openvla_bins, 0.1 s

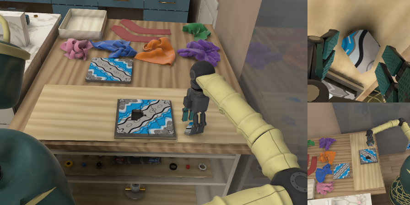R 152 83 1152, -7 80 60, 33 58 -74, 69. Base. Camera 1615, 6 -79 -60

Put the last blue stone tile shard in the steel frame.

128 129 129 128 128 128 157 128 128 128
